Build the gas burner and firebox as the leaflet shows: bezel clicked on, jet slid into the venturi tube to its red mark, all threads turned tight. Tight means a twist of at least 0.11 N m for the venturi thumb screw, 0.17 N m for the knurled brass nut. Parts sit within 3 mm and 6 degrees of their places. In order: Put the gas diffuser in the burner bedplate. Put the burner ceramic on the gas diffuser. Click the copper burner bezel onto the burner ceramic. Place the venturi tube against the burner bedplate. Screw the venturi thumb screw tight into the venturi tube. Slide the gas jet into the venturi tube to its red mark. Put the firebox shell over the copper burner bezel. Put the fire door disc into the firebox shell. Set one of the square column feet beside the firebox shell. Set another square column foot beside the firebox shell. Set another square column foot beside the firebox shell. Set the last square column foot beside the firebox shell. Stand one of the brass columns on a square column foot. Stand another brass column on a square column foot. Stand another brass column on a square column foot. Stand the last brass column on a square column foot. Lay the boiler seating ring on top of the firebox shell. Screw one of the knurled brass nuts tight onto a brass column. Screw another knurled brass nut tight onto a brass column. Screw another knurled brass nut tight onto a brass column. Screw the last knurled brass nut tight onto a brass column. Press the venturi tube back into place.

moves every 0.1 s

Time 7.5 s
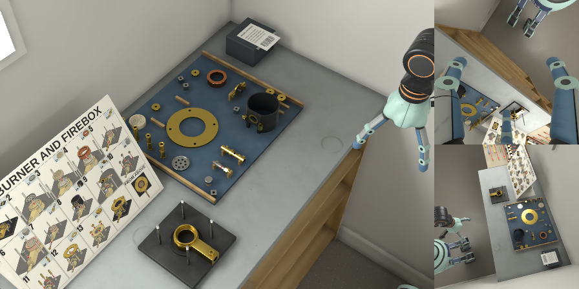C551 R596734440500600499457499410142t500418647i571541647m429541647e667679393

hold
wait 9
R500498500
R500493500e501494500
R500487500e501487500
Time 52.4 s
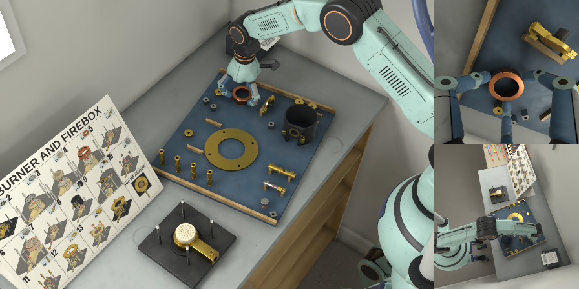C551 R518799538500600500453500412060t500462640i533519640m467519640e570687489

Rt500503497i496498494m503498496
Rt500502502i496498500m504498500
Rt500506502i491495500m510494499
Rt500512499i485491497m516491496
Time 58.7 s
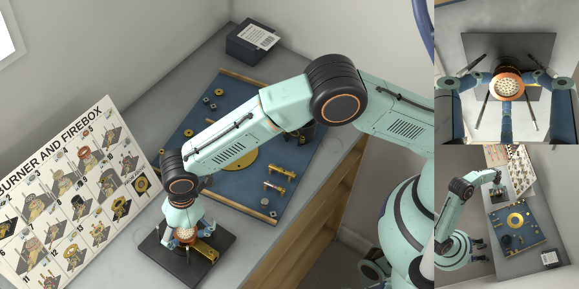C551 R481790417501600501537501407054t500466640i530518639m469518639e552680428

R500504500
R500505500
R500506500
R500508500
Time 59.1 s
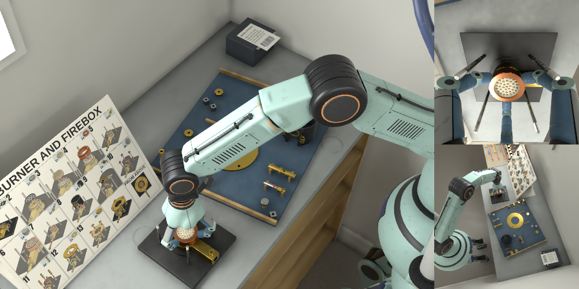C551 R481790417501600501537501407054t500466639i530518639m470518638e552681428

R500509500
hold
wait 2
R500510500
R500512500
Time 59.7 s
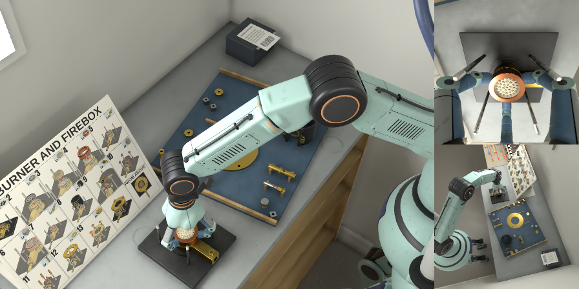C551 R481791417501600501537501407054t500466639i530518638m470518638e551681428

R500513500t500510498i484490493m516490493
R500514500
R500514500
R500514501
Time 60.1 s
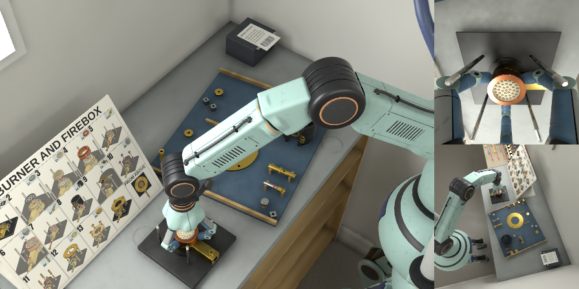C551 R481793417501600501537501407054t500465639i530518637m470516637e551682427

R500513501
hold
hold
R498501500500500500500
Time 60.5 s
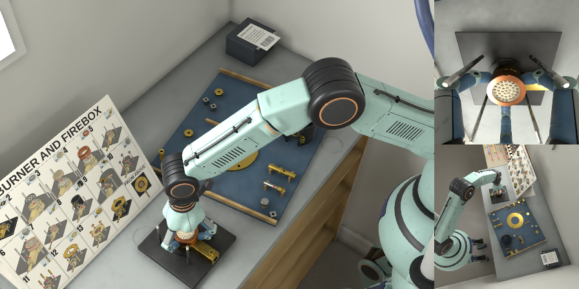C551 R481793417501600501537501407054t500464640i530517636m470516636e551682427

hold
hold
hold
R499500500
hold
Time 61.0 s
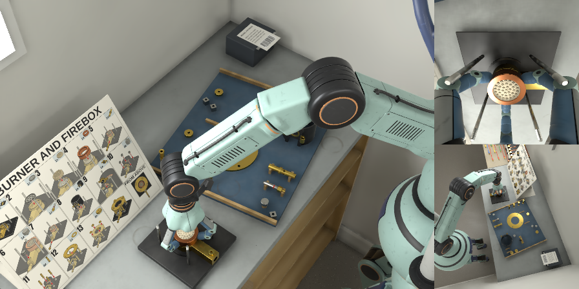C551 R481793417501600501537501407054t500464640i531518637m470516637e551682427

hold
hold
hold
R500500500
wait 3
Rt500508498i490494497m510495497
Rt500501500i498499500m502499500
Rt500498502i501501502m499501502
Rt500498504i503502505m497502505
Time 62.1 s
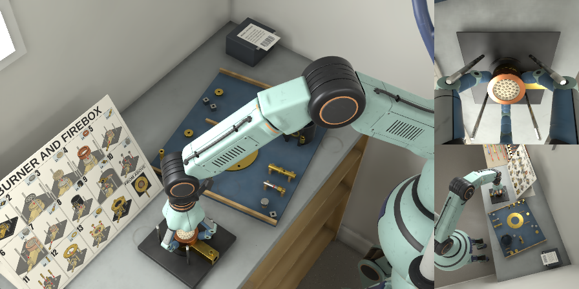C551 R481792417501600501537501407057t500463642i531518638m469517638e551682427

Rt500496506i505503508m495503508
Rt500496503i506503507m495504506
Ri506504506
Rt500498499i501501501
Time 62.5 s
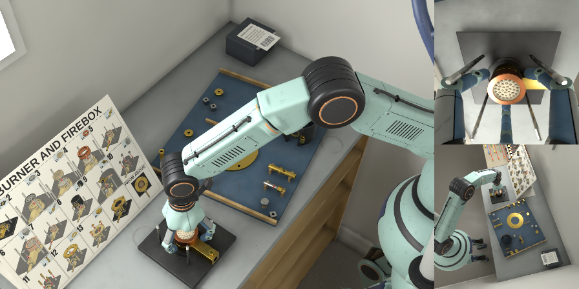C551 R480793417501600501537501407069t500458646i538522646m463521646e551682427

R500500500
Ri499499499
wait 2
R500499501500500499500
R500495501
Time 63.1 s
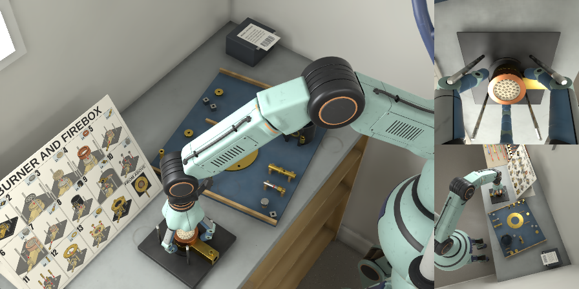C551 R481792417502600501537501407070t500457646i537521646m463521646e551682427

R500481501
R500464500t500504495i495497493m505498493
R502451501500501500500t500509492i490494487m510495487
R507447505500503500500t500511488i490495488m509495488
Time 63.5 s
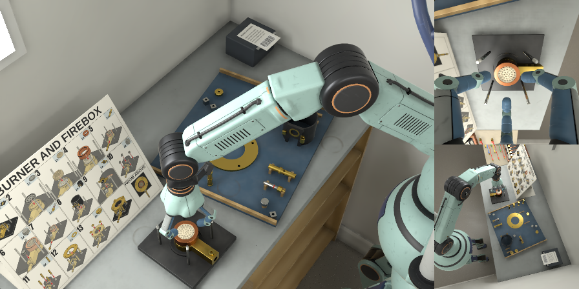C551 R481775418501600501536501407053t500464639i529517636m471517637e556675428

R522459517500508500500t500509494i499500500m500499500
R539476529500514500500t500503499i496498501m504498501
R546487536500518500500t500497501i498499498m502499498
R548493537500520500500t500498498i499499496m502499496
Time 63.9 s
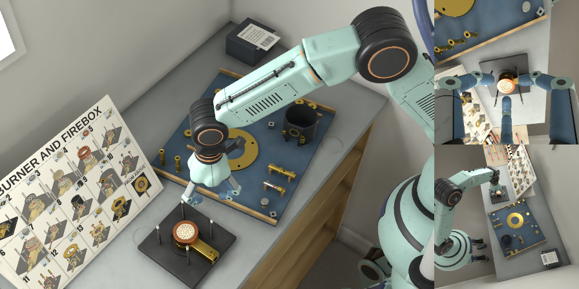C551 R495765429500600501518501402045t500469636i526515635m474515636e570659434

R550497538500521499500t500502496i500500497m500500497
R550500537500521499500i496498497m501499498
R549503537500521500500t500506496i491495495m507496496
R549506537500521500500t500499500i498499499m503498498
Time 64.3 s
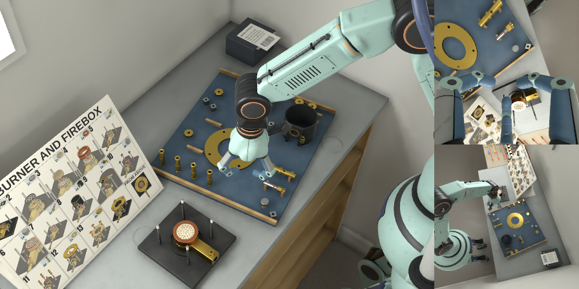C551 R520765447499600500482500402036t500472631i521512630m478513631e585649441

R548512537500520499500t500505498i496497498m506496497
R545519535500519499500t500498502i505503503m496502502
R537527529500516499500
R529533522500512499500
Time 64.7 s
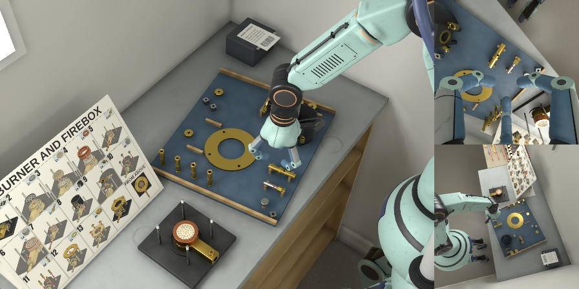C551 R537773460500600500459499409039t500471632i523514632m476513632e593646447

R519534514501506500500t500499500
R510530507501502500500
R504522503
R501515501
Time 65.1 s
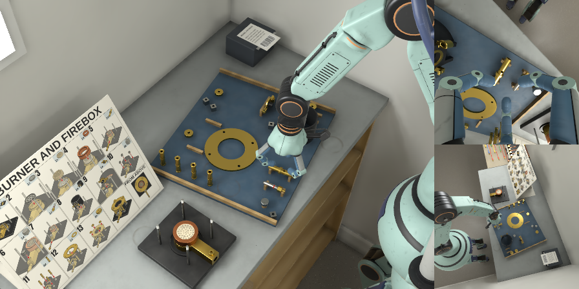C551 R542787464500600500453500411043t500470632i525515633m474514632e587650451

R501508500
hold
hold
hold
hold
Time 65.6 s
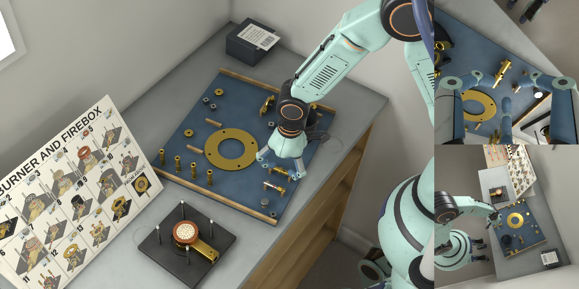C551 R543788464500600500454500411043t500470632i525515633m474514632e585651451

R502507500
R503514501
R503520501
R502523500
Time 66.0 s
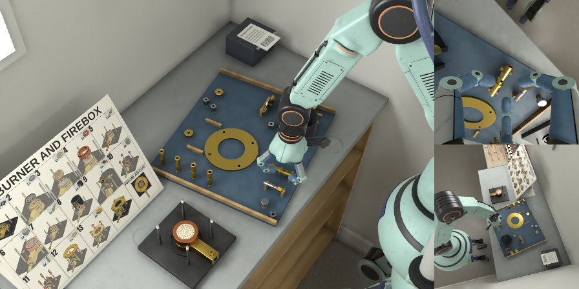C551 R544795464500600500454500411043t500470632i525515633m474514632e581654453

R501519500500501500500
R500512500
R500505500
hold
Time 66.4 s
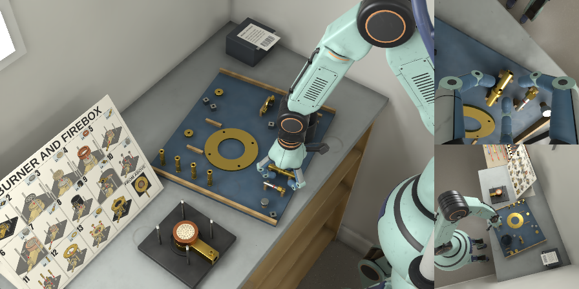C551 R544799464500600500453500412043t500470632i525515633m474514632e577657455

hold
Rt500506500i496497500m504498500
hold
Rt500505500i496497500m504498500
Rt500503500i496498500m504498500
